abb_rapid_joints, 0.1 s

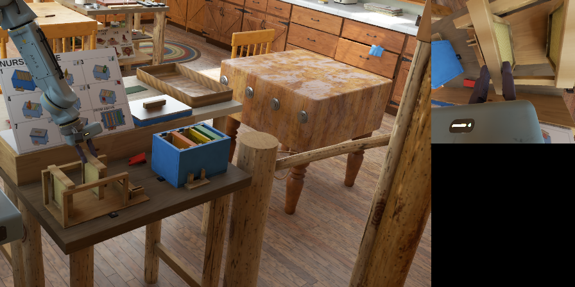R joints -48 33 -41 140 -29 6 -47, 422 17 155, 23 -35 -91, -97 1 -25, 23. Torso joints 581. Base. Camera -177 -1152 852, 63 65 -43, 75 -65 10
MoveAbsJ [-48.2,33.4,-40.9,140.2,-28.7,5.7,-47.3], vmax, fine, tool0;
g_MoveTo 22.6;
Set_torso [580.8];
Set_base [0.0,0.0,0.0];

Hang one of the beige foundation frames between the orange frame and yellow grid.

MoveAbsJ [-45.1,26.3,-38.0,135.1,-32.1,18.0,-53.7], vmax, fine, tool0;
g_MoveTo 17.8;
Set_base [0.0,-0.2,0.0];
